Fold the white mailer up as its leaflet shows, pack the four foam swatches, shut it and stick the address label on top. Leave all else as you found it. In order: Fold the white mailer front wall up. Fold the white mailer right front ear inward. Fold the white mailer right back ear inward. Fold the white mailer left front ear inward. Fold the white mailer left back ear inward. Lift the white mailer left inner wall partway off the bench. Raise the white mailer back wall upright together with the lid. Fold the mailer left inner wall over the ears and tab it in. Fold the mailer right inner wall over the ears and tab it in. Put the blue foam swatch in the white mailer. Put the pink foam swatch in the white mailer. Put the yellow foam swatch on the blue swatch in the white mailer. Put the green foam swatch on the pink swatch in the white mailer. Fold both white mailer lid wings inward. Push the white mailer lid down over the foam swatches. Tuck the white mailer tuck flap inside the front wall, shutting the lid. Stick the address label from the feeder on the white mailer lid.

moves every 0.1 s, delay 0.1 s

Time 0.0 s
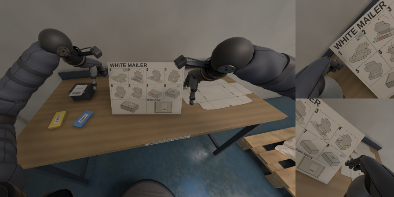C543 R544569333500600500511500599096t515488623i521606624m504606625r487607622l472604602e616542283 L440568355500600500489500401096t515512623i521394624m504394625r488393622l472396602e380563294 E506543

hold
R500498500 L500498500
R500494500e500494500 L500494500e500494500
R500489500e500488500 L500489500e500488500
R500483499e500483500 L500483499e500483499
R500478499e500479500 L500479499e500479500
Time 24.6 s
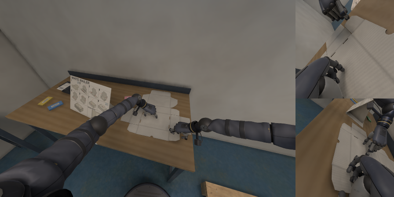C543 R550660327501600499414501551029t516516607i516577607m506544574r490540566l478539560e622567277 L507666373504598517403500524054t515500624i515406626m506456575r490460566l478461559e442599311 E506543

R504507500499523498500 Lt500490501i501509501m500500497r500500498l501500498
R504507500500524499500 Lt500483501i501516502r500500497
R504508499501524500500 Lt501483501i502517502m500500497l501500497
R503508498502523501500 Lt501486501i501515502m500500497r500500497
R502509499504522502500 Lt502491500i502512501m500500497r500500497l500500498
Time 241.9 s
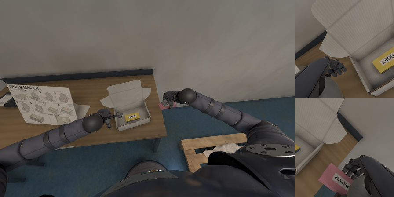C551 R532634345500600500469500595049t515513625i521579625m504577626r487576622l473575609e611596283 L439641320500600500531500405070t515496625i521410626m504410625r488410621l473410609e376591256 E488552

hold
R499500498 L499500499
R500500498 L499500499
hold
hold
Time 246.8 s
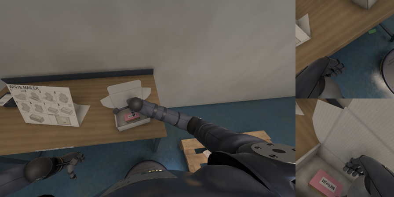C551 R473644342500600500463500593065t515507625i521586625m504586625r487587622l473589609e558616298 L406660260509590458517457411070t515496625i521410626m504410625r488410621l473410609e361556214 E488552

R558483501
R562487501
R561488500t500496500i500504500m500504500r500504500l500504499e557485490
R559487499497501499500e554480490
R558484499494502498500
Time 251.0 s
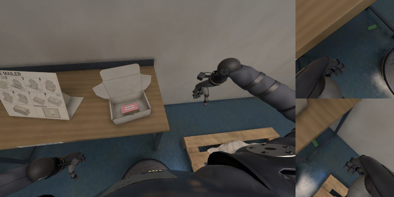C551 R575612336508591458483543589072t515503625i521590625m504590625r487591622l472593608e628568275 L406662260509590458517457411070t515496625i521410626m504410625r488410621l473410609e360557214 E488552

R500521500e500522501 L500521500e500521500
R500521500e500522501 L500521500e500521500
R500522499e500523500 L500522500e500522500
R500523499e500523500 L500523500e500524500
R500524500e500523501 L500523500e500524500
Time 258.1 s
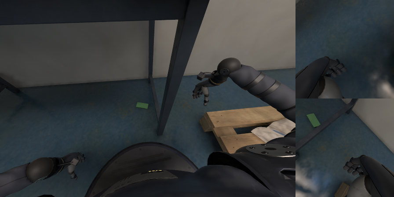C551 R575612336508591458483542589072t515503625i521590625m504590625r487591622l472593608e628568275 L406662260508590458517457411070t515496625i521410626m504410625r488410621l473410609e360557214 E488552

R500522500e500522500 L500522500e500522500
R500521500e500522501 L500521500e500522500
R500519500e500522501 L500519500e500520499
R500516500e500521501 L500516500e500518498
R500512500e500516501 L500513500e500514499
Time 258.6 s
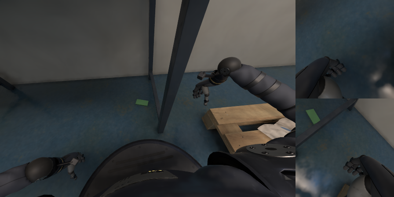C551 R575611336508591458483542589072t515503625i521590625m504590625r487591622l472593608e628567275 L406660260509590458517457411070t515496625i521410626m504410625r488410621l473410609e360556214 E488552

R500509500e500511500 L500510500e500510500
R500506500e500506500 L500506500e500506501
R500504499 Le500502500
L500501500
R500501500
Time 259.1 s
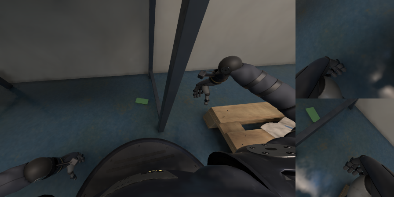C551 R575610336508591458483542589072t515503625i521590625m504590625r487591622l472593608e629567275 L406660260509590458517457411070t515496625i521410626m504410625r488410621l473410609e360556214 E488552

hold
hold
L516499518503503500500
L532497536506505500500
L540495544507506500500
L540495545508506500500
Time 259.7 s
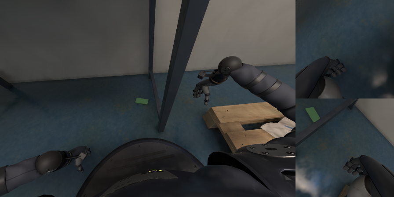C551 R575611336508591458483542589072t515503625i521590625m504590625r487591622l472593608e628567275 L417659272506593464512463408070t515496625i521410626m504410625r488410621l473410609e361566223 E488552

L540495544508506500500
L539495543507506500500
L539495544507506500500e516530543
L539496544508506500500e519527544
L539496543508506500500e522525542
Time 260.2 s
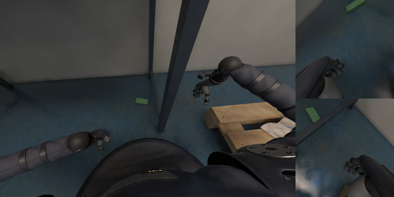C551 R575611336508591458483542589072t515503625i521590625m504590625r487591622l472593608e628567275 L436657294503597475502475403070t515496625i521410626m504410625r488410621l473410609e366581240 E488552

L539496542508506500500e525523540
L539495543508506500500e527519540
L539495543507506500500
L539495543507506500500
L538496544508506500500
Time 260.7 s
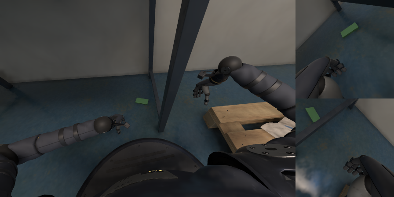C551 R575610336508591458483542589072t515503625i521590625m504590625r487591622l472593608e628567275 L458654317501599488491488401070t515496625i521410626m504410625r488410621l473410609e380592262 E488552

L537497545508506500500
L535498546507506500500e533504532
L532500547506505500500e533500531
L528504550505503500500e534500528
L523508553504502500500e536500525
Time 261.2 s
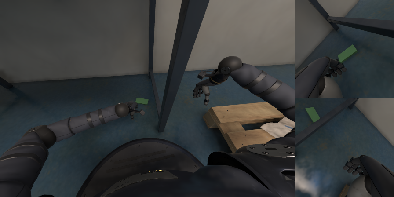C551 R575610336508591458483542589072t515503625i521590625m504590625r487591622l472593608e628567275 L477654343500600500481500402070t515496625i521410626m504410625r488410621l473410609e398595280 E488552

L518510554e537498523
L514512555e539496522
L511514555501500499500e542496521
L509514551e544495518
L508513546e547493516
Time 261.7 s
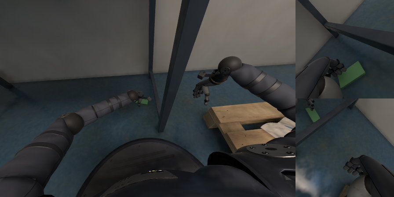C551 R575611336508591458483542589072t515503625i521590625m504590625r487591622l472593608e628567275 L487661374500600502479502402070t515496625i521410626m504410625r488410621l473410609e425593295 E488552

L506510536501500500500
L502505518
L499502505
hold
hold
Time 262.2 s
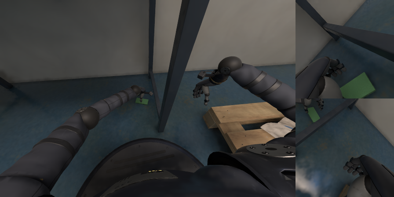C551 R575611336508591458483542589072t515503625i521590625m504590625r487591622l472593608e628567275 L489663384500600502479502402070t515496625i521410626m504410625r488410621l473410609e436591298 E488552

L499517499t500498500i500501500m500501500l499499500
L499531499t501494500i499503500m500502500
L499530499t500498500i500501500m500501500
L500518500t500502500
L500514500500500500500i500499500m500499500
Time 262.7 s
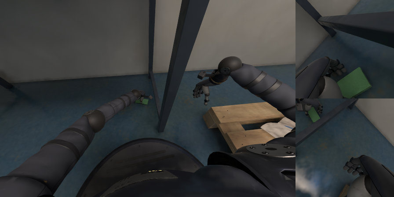C551 R575611336508591458483542589072t515503625i521590625m504590625r487591622l472593608e628567275 L488674383500600502479502402066t515493625i521412626m504412625r488410621l472409609e444595296 E488552

L500513500
L500508500
Lt501491500i500508500m500509500r500509500l500508501
Lt501488500i500511500m500511500r500511500l500510501
Lt501497500i500499500m501500500r500506500l500504500
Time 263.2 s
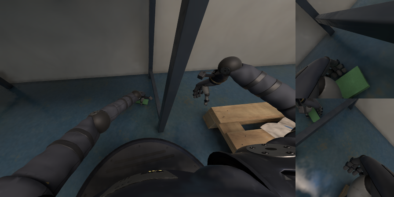C551 R575611336508591458483542589072t515503625i521590625m504590625r487591622l472593608e628567275 L489676384500600501479502402064t514496624i521418626m504417625r488417621l472416610e448595296 E488552

Lt502490500i500500499m500500499r500503500l500502499
Lt502485500i500502500m500501500r500502500
Lt502483500i500506500m500503500l500502500
L498500499i500504500m500503500
L498488499t502484500i500504500m500503500
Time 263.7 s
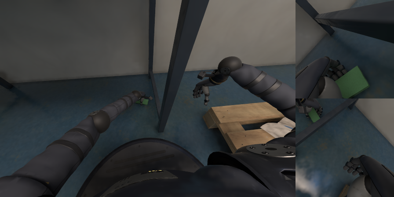C551 R575611336508591458483542589072t515503625i521590625m504590625r487591622l472593608e628567275 L489676384500600501479501402058t514492624i521420626m504418625r488421621l472418609e448595296 E488552

L499476501t501487499i500506499m500504499r500502500l500504500
L500469501t500490499i500509499m500505500l500505500
L500476500
L500488500t499491499r500503500
Lt499492499i500505500e497496502
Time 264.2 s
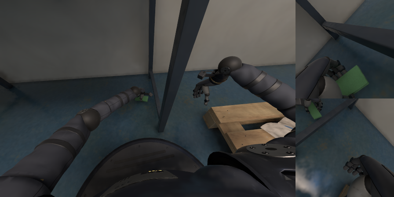C551 R575611336508591458483542589072t515503625i521590625m504590625r487591622l472593608e628567275 L488665383500600502479502402048t515485624i521422625m504422625r488422621l472423609e437593297 E488552

Lt500494500i500503500m500501500
Lt500497500i500501500r500501500
Lt500498500m500499500
L498498490t500500499i499500500
L494493472t500501500
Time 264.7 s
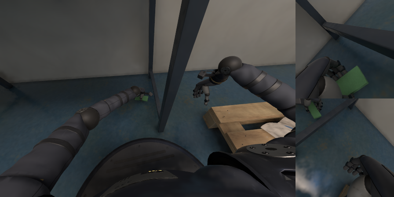C551 R575611336508591458483542589072t515503625i521590625m504590625r487591622l472593608e628567275 L488664383500600502479502402047t515484624i521422625m504422625r488423621l472424609e436592297 E488552

L491489458i500499500
L490487452t501499500i501501500m500502500l500502500
L489486449e456503481
L487487448t500498500e459501480
L485489448498500500500e463501479
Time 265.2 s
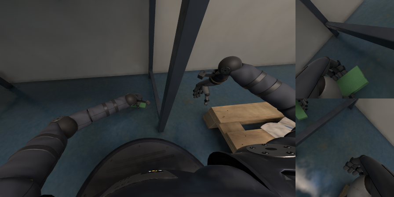C551 R575611336508591458483542589072t515503625i521590625m504590625r487591622l472593608e628567275 L483658360500600503479503402048t515485624i521422625m504422625r488423621l472425609e414595290 E488552

L482492450496499500500e466502477
L478493452496497500500e467499476
L473496453495496500500
L470498455494496500500t500499500
L467501457493496500500
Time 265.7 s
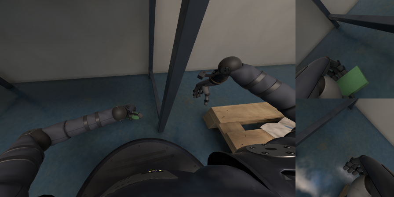C551 R575611336508591458483542589072t515503625i521590625m504590625r487591622l472593608e628567275 L469654331501600496485496401048t515486624i521422625m504422625r488423621l472425609e392595274 E488552

L465502459493495500500
L464502460493494500500e470489470
L464502460493494500500e471486469
L464503460493494500500e473484467
L464503460493495500500
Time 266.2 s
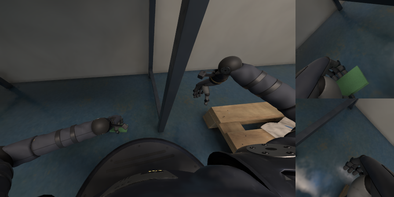C551 R575610336508591458483542589072t515503625i521590625m504590625r487591622l472593608e628567275 L450655309502599485495485401048t515486625i521422625m504423625r488423621l472425609e375589256 E488552

L464503460493495501500
L464503460493495500500
L464503460493494500500
L464502460493494500500
L465503460493494500500
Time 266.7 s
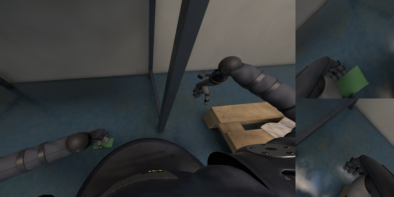C551 R575610336508591458483542589072t515503625i521590625m504590625r487591622l472593608e628567275 L430656287504596473505473404048t515486625i521422625m504423625r488423621l472425609e364577235 E488552

L464503461493495500500
L464503460493495500500
L464502460493494500500
L464503460493494500500
L468503465494495500500
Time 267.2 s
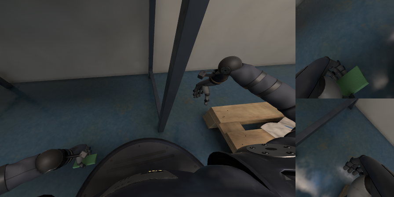C551 R575610336508591458483542589072t515503625i521590625m504590625r487591622l472593608e628567275 L411658265507592462515461409048t515486625i521422625m504423625r488423621l472425609e360558216 E488552

L482501480
L495500494
L500500500499500501500
hold
L500500501500500500500
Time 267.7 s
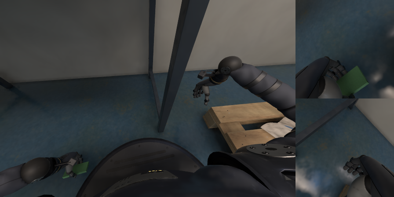C551 R575610336508591458483542589072t515503625i521590625m504590625r487591622l472593608e628567275 L406658260508591459518458411048t515486625i521422625m504423625r488423621l472425609e360554213 E488552

hold
L500500500
hold
R500498500 L500498500
R500494500e500495500 L500494500e500494500
R500491500e500490500 L500491500e500490501
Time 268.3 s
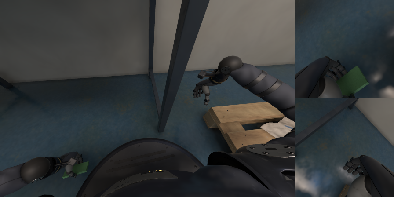C551 R575610336508591458483543589072t515503625i521590625m504590625r487591622l472593608e628567275 L406658260508591459517458411048t515486625i521422625m504423625r488423621l472425609e361554213 E488552

R500488500e500486500 L500488500e500488501
R500486500e500485500 L500486500e500486500
R501482500e500482500 L500482500e500482500
R500479500e500480500 L500479500e500479500
R500476500e500479501 L500476500e500477499
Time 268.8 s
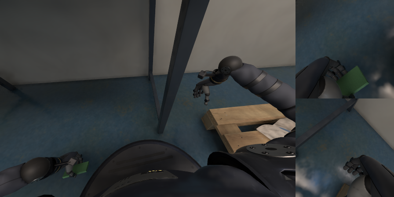C551 R575610336508591458483542589072t515503625i521590625m504590625r487591622l472593608e628567275 L406658260508591459517458411048t515486625i521422625m504423625r488423621l472425609e360554213 E488552

R500475500e500479501 L500475500e500477498
R500478500e500480501 L500478500e500479498
R500482500e500482501 L500482500e500482500
R500482500e499483501 L500483500e500483500
R500482500e499483500 L500483500e500483500
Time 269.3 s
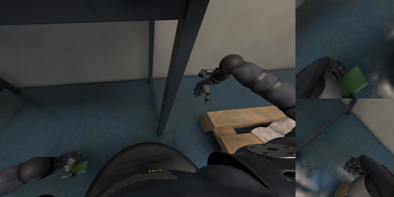C551 R575608336508591458483543589072t515503625i521590625m504590625r487591622l472593608e628567275 L406656260508591459517458411048t515486625i521422625m504423625r488423621l472425609e361553212 E488552

R500481500e499482500 L500481501e500481500
R500480500e500480500 L500479500e500480500
R500480500e500480501 L500480499e500480500
R500482500e500481500 L500482500e500481500
R500482500e500481500 L500482500e500482500
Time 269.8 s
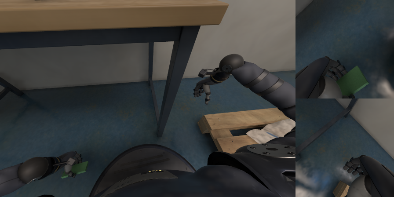C551 R575609336508591458483542589072t515503625i521590625m504590625r487591622l472593608e628567275 L406656260508591459517458411048t515486625i521422625m504423625r488423621l472425609e361553212 E488552

R500483500e500482500 L500483500e500483500
R500482500e500483500 L500482499e500482500
R500481500e500482500 L500481500e500481500
R500482500e500481500 L500482500e500482500
R500482500e500482500 L500482501e500483500
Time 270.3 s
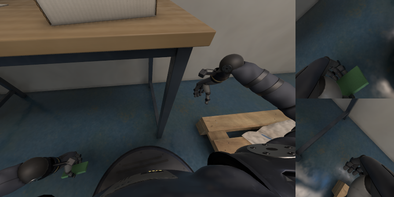C551 R575609336508591458483542589072t515503625i521590625m504590625r487591622l472593608e628567275 L406656260508591459517458411048t515486625i521422625m504423625r488423621l472425609e361553212 E488552

R500483500e500483500 L500483501e500483500
R500484500e500483500 L500484500e500483501
R500483500e500482500 L500483500e500482500
R500482500e500482500 L500482499e500482500
R500481500e500482500 L500481500e500481499
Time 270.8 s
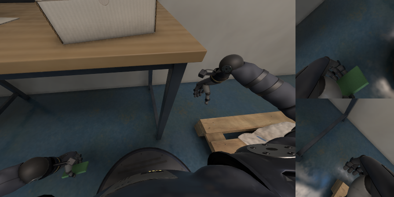C551 R575609336508591458483542589072t515503625i521590625m504590625r487591622l472593608e628568275 L406656260508591459517458411048t515486625i521422625m504423625r488423621l472425609e361554212 E488552

R500482500e500482500 L500482500e500482500
R500482500e500482500 L500482500e500482500
R500481500e500482501 L500481500e500482500
R500484500e500483500 L500484500e500484500
R500484500e500484500 L500484500e500484500
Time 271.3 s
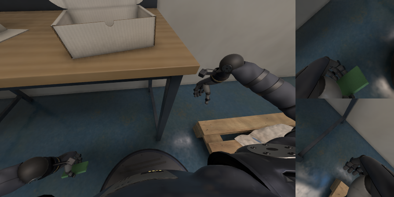C551 R575608336508591458483542589072t515503625i521590625m504590625r487591622l472593608e628567275 L406656260508591459518458411048t515486625i521422625m504423625r488423621l472425609e361553212 E488552

R500484500e499484500 L500484500e500483500
R500482500e500482500 L500482500e500482500
R500482500e500481500 L500482500e500482500
R500481500e500481500 L500481499e500481500
R500480500e500481500 L500480500e500480500
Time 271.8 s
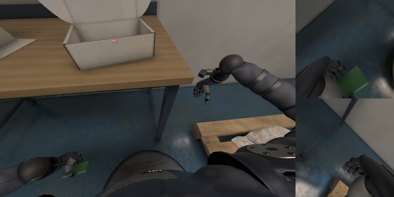C551 R575609336508591458483542589072t515503625i521590625m504590625r487591622l472593608e628567275 L406656260508591459517458411048t515486625i521422625m504423625r488423621l472425609e361553212 E488552

R500481500e500481500 L500481500e500481500
R500482500e500481500 L500482500e500482500
R500481500e500481500 L500482500e500482500
R500480500e500481500 L500481500e500481500
R500481500e500481500 L500481500e500481500
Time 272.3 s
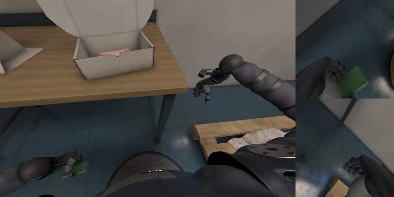C551 R575609336508591458483542589072t515503625i521590625m504590625r487591622l472593608e628567275 L406656260508591459517458411048t515486625i521422625m504423625r488423621l472425609e361553212 E488552

R500482500e500482500 L500482500e500482500
R500482500e500482500 L500481500e500482500
R500482500e500482500 L500481500e500481500
R500481499e500481500 L500481500e500481500
R500482500e500482500 L500482500e500482500
